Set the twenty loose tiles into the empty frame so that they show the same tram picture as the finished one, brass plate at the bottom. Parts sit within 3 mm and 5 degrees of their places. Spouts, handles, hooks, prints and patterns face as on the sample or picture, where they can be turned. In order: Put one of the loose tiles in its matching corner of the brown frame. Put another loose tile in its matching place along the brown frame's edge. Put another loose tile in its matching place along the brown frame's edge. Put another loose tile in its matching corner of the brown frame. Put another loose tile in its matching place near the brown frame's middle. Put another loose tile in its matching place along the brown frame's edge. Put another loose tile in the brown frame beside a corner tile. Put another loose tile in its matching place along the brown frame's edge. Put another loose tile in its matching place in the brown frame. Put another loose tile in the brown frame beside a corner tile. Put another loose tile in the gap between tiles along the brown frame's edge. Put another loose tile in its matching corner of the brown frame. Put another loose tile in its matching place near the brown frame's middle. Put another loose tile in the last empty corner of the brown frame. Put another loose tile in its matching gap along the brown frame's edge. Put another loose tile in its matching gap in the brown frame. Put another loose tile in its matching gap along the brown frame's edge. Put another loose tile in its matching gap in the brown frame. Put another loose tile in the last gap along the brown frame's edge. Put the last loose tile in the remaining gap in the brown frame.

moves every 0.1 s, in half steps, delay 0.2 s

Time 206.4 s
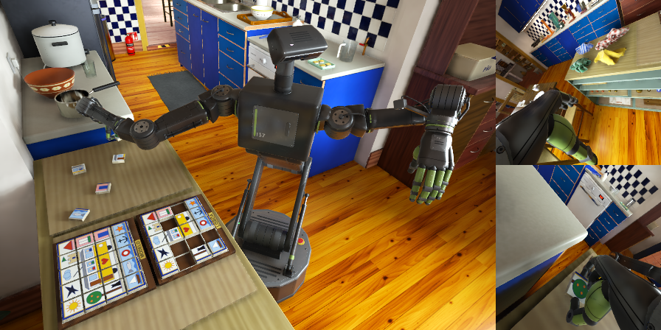C539 R364694534499600500562500578027t516518607i516576608m507545563r490543556l478542551e415653478 L614628392500600501532499595096t515512623i521394624m504394625r487393622l472396602e664616467

R489450454500480500500
R481448434500470500500
R478452419500462500500
R479460415500460500500
R481468414500460500500
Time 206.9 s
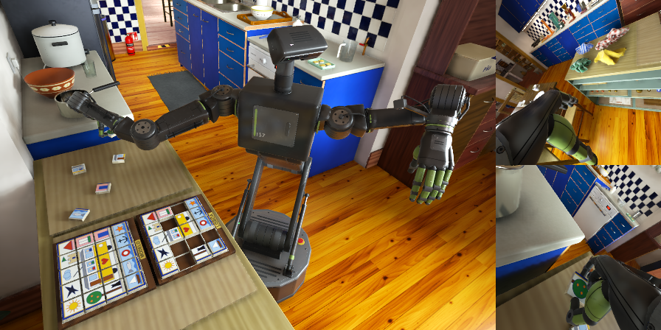C539 R360682520499600500544501590027t516518607i516576608m507545563r490543556l478542551e418649470 L614628392500600501532499595096t515512623i521394624m504394625r487393622l472396602e664616467

R483472418500460500500e528482459
R485476419500460500500
R488478422500462500500
R490482423500462500500
R490482426499460502500
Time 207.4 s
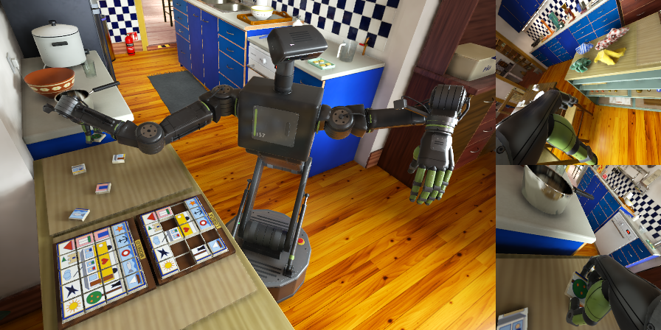C539 R355676498500600500509500600027t516518607i516576608m507545563r490543556l478542551e426645459 L614629392500600501532499595096t515512623i521394624m504394625r487393622l472396602e664616467

R492486427499460502500
R495486426500460500500e531492471
R498488429500460500500e531490471
R499490430499460502500e531502475
R501492431499462502500
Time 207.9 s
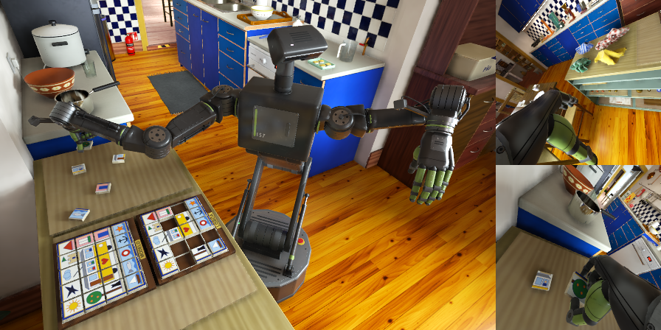C539 R353672478500600500472500596027t516518607i516576608m507545563r490543556l478542551e434644452 L614629392500600501532499595096t515512623i521394624m504394625r487393622l472396602e664616467

R503492432502462501500
R503492435500460500500
R506494438500460500500
R511496438500460500500
R512498440499460502500
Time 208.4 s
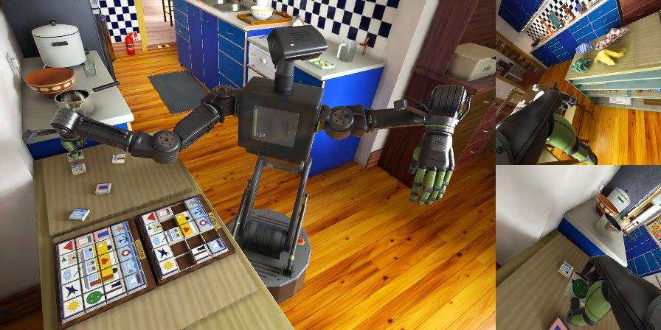C539 R354670460500600500440500580027t516518607i516576608m507545563r490543556l478542551e441644446 L614629392500600501532499595096t515512623i521394624m504394625r487393622l472396602e664616467

R512498440499462502500
R514498441500462500500
R517498443500460500500e533492482
R519498444500460500500
R522498447500460500500
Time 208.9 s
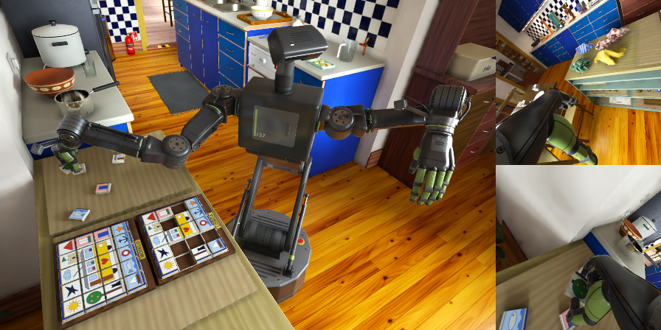C539 R357670443500600500415500552027t516518607i516576608m507545563r490543556l478542551e450644441 L614629392500600501532499595096t515512623i521394624m504394625r487393622l472396602e664616467

R524498448499460502500e528508489
R524498451499462502500e522520494
R526500452500462500500e516530499
R528498451498460499500e510534503
R532500454498460499500e509536504
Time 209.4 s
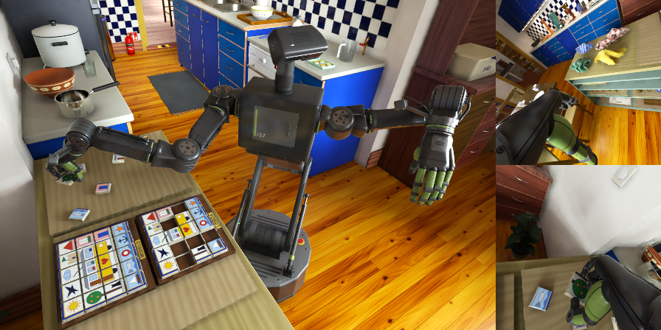C539 R364670428499600500402499519027t516518607i516576608m507545563r490543556l478542551e457648439 L615629392500600501532499595096t515512623i521394624m504394625r487393622l472396602e664616467

R533498455500460500500e508536506
R535500456500460500500e506538509
R536498457500460500500e502538511
R540498460500462500500e499534512
R540500462498462499500e498534513
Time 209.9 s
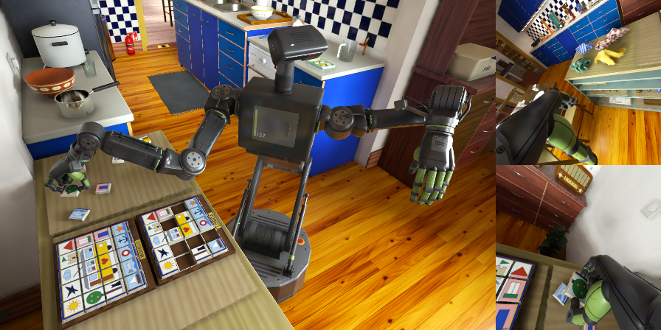C539 R373670415499600500402499481027t516518607i516576608m507545563r490543556l478542551e459658441 L615629392500600501532499595096t515512623i521394624m504394625r487393622l472396602e664616467

R543500462498460499500e495532514
R545500463498460499500e491532516
R546498464500460500500e497522510
R549498467500460500500e504514505
R552498466498462499500e502516507
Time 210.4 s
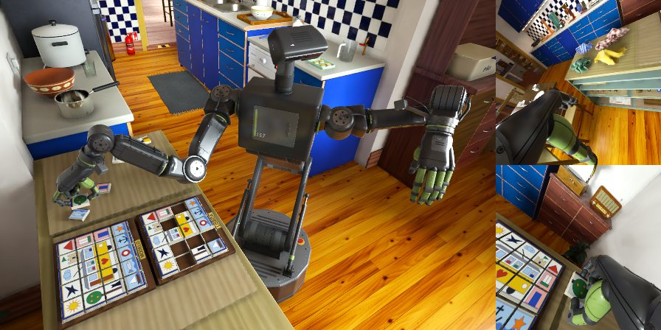C539 R385670405499600500415499447027t516518607i516576608m507545563r490543556l478542551e459666444 L615629392500600501532499595096t515512623i521394624m504394625r487393622l472396602e664616467

R553500469500462497500e504514505
R553500472501460498500e504512505
R556498472500460500500e502514507
R560498472498460499500e506512505
R562500474498460499500e504512505
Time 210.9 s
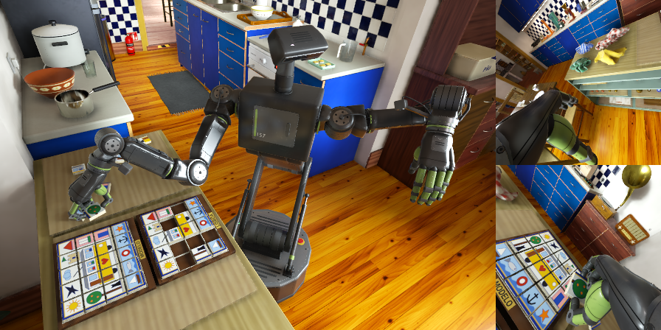C539 R400670395499600500440499420027t516518607i516576608m507545563r490543556l478542551e460670446 L615629392500600501532499595096t515512623i521394624m504394625r487393622l472396602e664616467

R562500476500460500500e502512507
R564502477501462498500e497514508
R568502478500462497500e492516511 Le499496504
R569504481498460499500e488516513
R570502482498460499500e487514515
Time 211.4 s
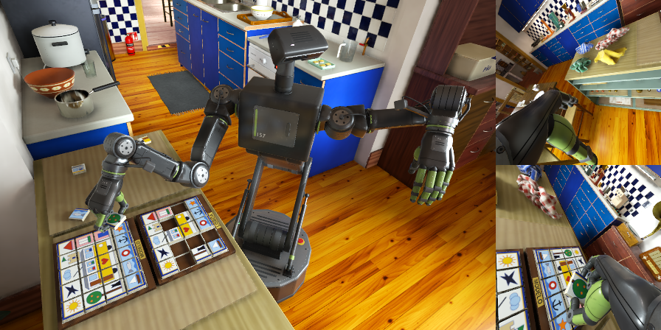C539 R417671388499600500472500404027t516518607i516576608m507545563r490543556l478542551e460674448 L615629392500600501532499595096t515512623i521394624m504394625r487393622l472396602e664615467

R573504482501460498500e486510512
R575506483501462498500e486510512
R578508485498462499500e489510512
R579510487498460499500e489508512
R582510486500460497500e487504508
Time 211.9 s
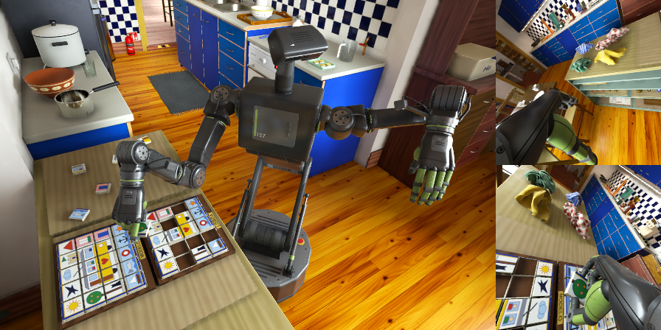C539 R438673383499600500509500400027t516518607i516576608m507545563r490543556l478542551e457677452 L615629392500600501532499595096t515512623i521394624m504394625r487393622l472396602e664615467

R583514489501462498500e483502510
R582518491501464498500e480502510
R570520492498468499500e479500512
R554522495498474499500e480500510
R532518497500484497500e487502508
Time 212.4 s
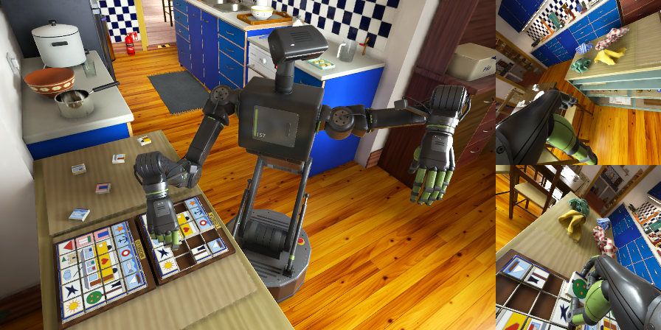C539 R459677379498600500543501410027t516518607i516576608m507545563r490543556l478542551e452678454 L615629392500600501532499595096t515512623i521394624m504394625r487393622l472396602e664615467

R516514499500494497500e492504507
R504506501
R500500503498500499500
R499498502
hold
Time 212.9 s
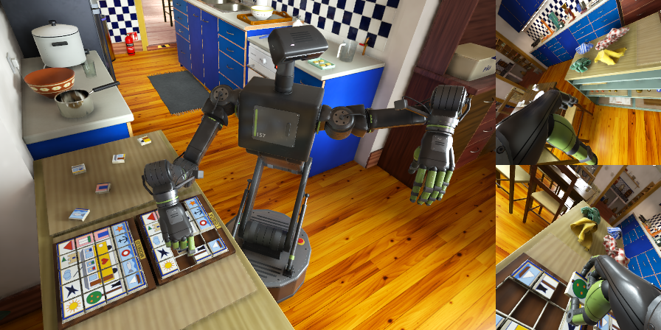C539 R464681378499600500549500413027t516518607i516576608m507545563r490543556l478542551e450679456 L615629392500600501532499595096t515512623i521394624m504394625r487393622l472396602e664615467

Re492496501
Re467486508
Re447474515
Re439466519
Re441462519
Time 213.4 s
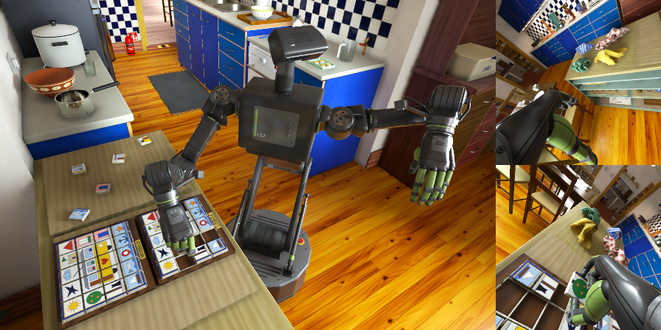C539 R465680378499600500549500413027t516518607i516576608m507545563r490543556l478542551e444676458 L615629392500600501532499595096t515512623i521394624m504394625r487393622l472396602e664615467

R498498503e445458517
Re448454516
Re452450514
Re458448514
R497496500e463446513
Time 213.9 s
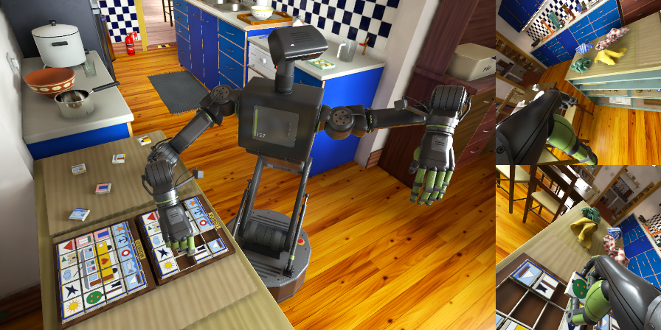C539 R465681378499600500550500413027t516518607i516576608m507545563r490543556l478542551e430664463 L615629392500600501532499595096t515512623i521394624m504394625r487393622l472396602e664615467

Re467444511
Re470440510
R498498503e476442509
Re480446510
Re484446508
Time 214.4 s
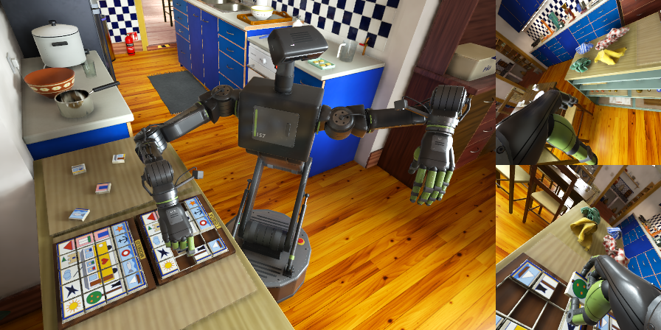C539 R465680378499600500550500413027t516518607i516576608m507545563r490543556l478542551e421649466 L615629392500600501532499595096t515512623i521394624m504394625r487393622l472396602e664615467

R499496502e487442508
Re491440506
R497496500498502499500e495440504 Le500500503
Re500442500
R498498503e500454503
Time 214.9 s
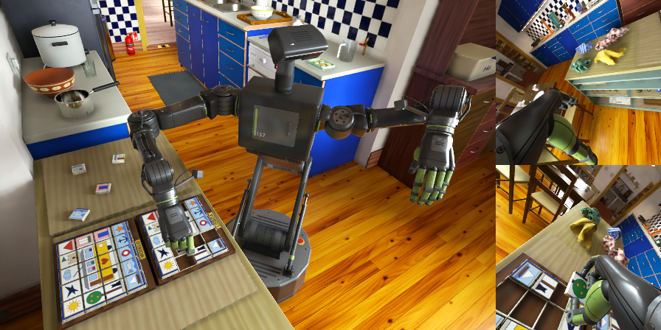C539 R465680378499600499550500413027t516518607i516576608m507545563r490543556l478542551e418634467 L615629391500600501532499595096t515512623i521394624m504394625r487393622l472396602e664615467

Re502472501
hold
hold
hold
hold
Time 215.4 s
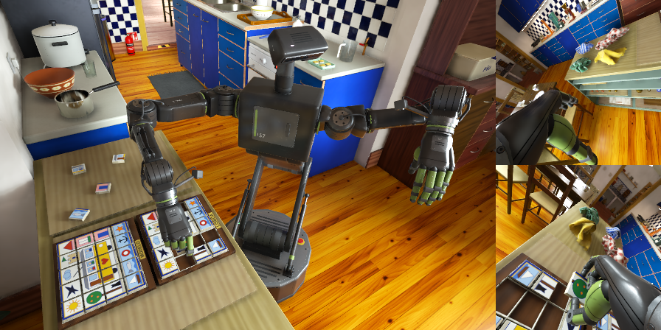C539 R464680378500600499549500413027t516518607i516576608m507545563r490543556l478542551e419627467 L615629392500600501532499595096t515512623i521394624m504394625r487393622l472396602e664615467

R499506502
R499516502
R498532503
R498544503
R498552503
R499550502500500500500
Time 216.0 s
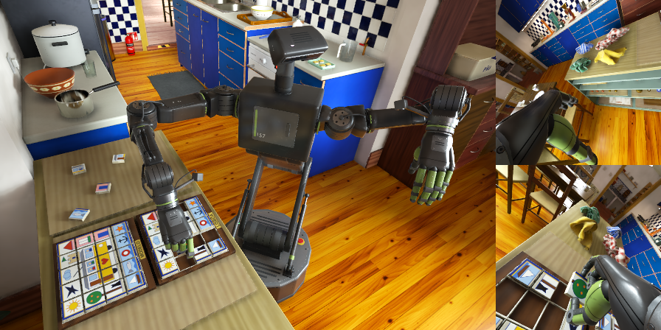C539 R464686378500600499549500413027t516518607i516576608m507545563r490543556l478542551e419630467 L615629392500600501532499595096t515512623i521394624m504394625r487393622l472396602e664615467

R499538502
R499522502
R499508502
hold
hold
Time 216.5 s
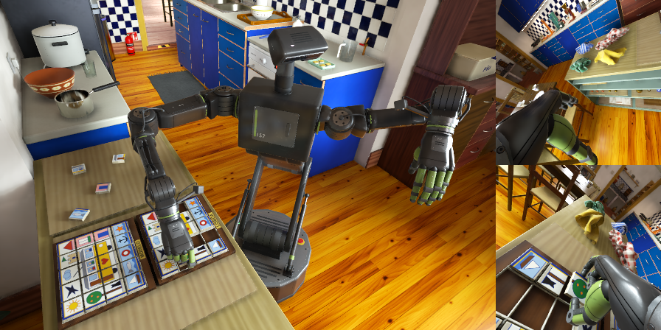C539 R464696378500600500549500413027t516518607i516576608m507545563r490543556l478542551e419635466 L615629392500600501532499595096t515512623i521394624m504394625r487393622l472396602e664615467

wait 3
R498498503
hold
R498498503
hold
hold
Rt501512496i501489497m500500499
hold
hold
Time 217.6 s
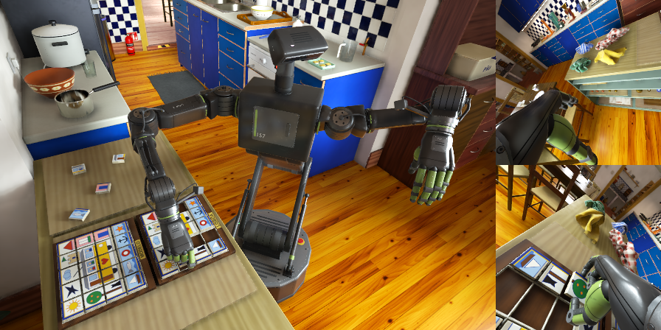C539 R464696378500600500549500413027t516518607i516576608m507545563r490543556l478542551e419635467 L615629392500600501532499595096t515512623i521394624m504394625r487393622l472396602e664615467

R499504504500498500500
R501510506
R499512504500498500500
R498512503
R499510502
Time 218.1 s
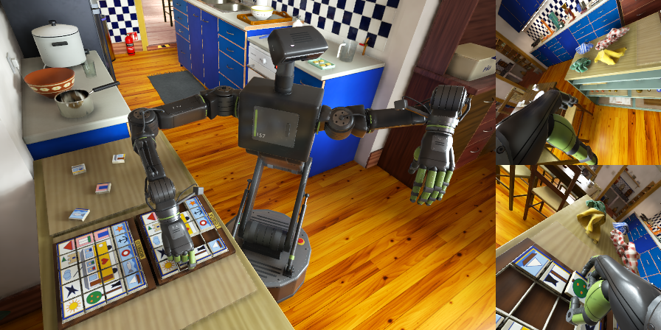C539 R464698379500600500550500414026t517519607i516576608m507545562r490543556l478542551e419636467 L615629392500600501532499595096t515512623i521394624m504394625r487393622l472396602e664615467

R500510503t500509498i501491498
Rt500503499i500497499
Rt499499500i500501500
R499498502t500497502i500503501
Rt500497502i500503502
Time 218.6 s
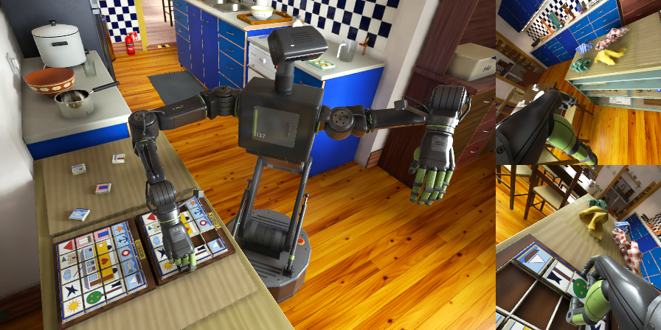C539 R464700379499600500551500414027t517519607i516577608m507545562r490543556l478542551e419637467 L615629392500600501532499595096t515512623i521394624m504394625r487393622l472396602e664615467

Ri499502502
hold
hold
hold
Ri500502501
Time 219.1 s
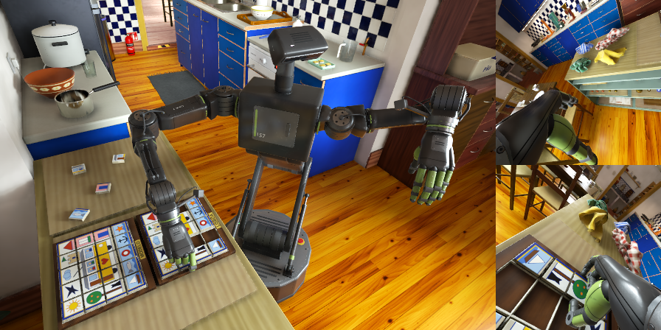C539 R464700379500600500551500414032t516515609i515580610m507545562r490543556l478542551e419637467 L615629392500600501532499595096t515512623i521394624m504394625r487393622l472396602e664615467

R499498502
hold
Ri499502500
Ri499502500
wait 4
R499500502
hold
hold
R499490502
R494480505500502500500i500500501
R477468518500508500500t500499500i500499500m500499503r500499502l500499501e485476521
R458466534500514500500t499499500i500498499m500499507r500500504l501498505e473474540
R435470554500522500500m500499509r500499504l500499503e461476566
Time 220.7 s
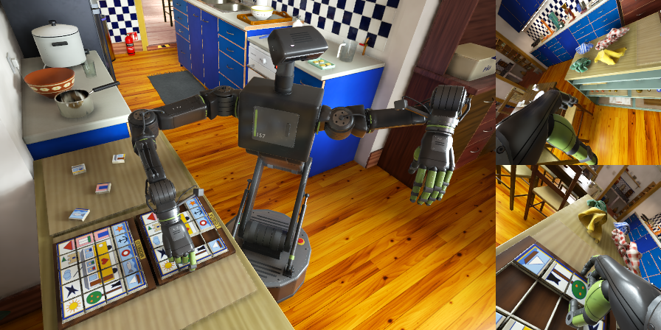C539 R464698380499600500550500413033t517515609i515582611m507545562r490543556l478542551e417635469 L615629391500600501532499595096t515512623i521394624m504394625r487393622l472396602e664615467

R419480569500528500500r500497504l501499505e457486582
R411488574500532500500m500500505r500498504l501499504e458492594
R409494572500532500500r500499505e466498594
R411500574501532498500l500500502e473500594
R411500574501532498500l500500501e479500596
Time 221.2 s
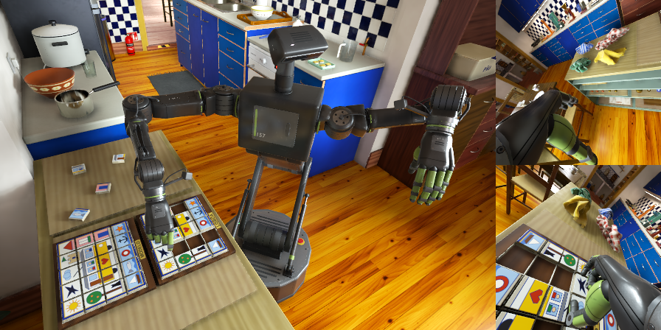C539 R445692395499600499528500404032t516515609i515580610m507543573r490540563l479539558e407631491 L614629392500600501532499595096t515512623i521394624m504394625r487393622l472396602e664615467

R411498574500532500500r500500501
R411498574500530500500
R411498574500530500500
R409500572502532501500
R409500572502532501500
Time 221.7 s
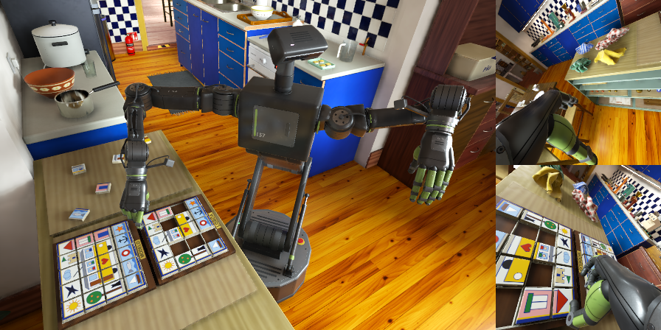C539 R421692415500600499499499400032t516515609i515580610m507543574r490540566l479539559e404633516 L614629392500600501532499595096t515512623i521394624m504394625r487393622l472396602e664615467

R412500572500532500500
R412500572500532500500
R412500572500532500500
R411498571500532500500
R411498571503532500500
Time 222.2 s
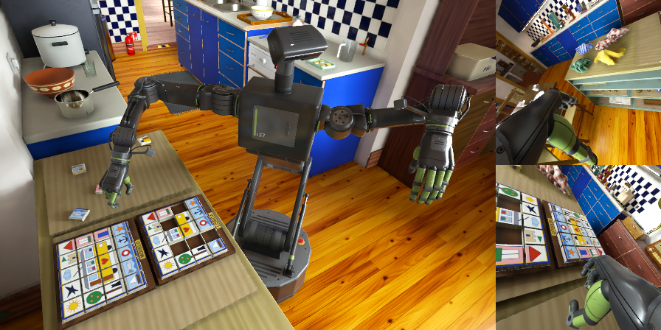C539 R397692435500600499469499405032t516515609i515580610m507543574r490540566l479539559e408635536 L614629392500600501532499595096t515512623i521394624m504394625r487393622l472396602e664615467

R412500572503530500500e518508543
R412500572500530500500e519512539
R411500571500532500500e515510533
R411498571502532501500
R412500572502532501500
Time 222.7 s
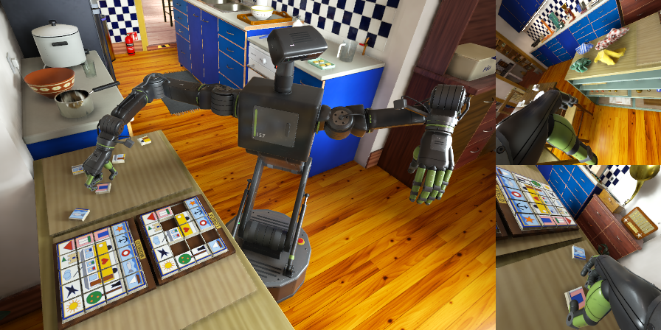C539 R373692454500600499443500418032t516515609i515580610m507543574r490540566l479539559e412637547 L614628392500600501532499595096t515512623i521394624m504394625r487393622l472396602e664615467

R413502570500532500500
R412508569500532500500
R413512567500530503500
R427516558500526503500
R445520544502520501500
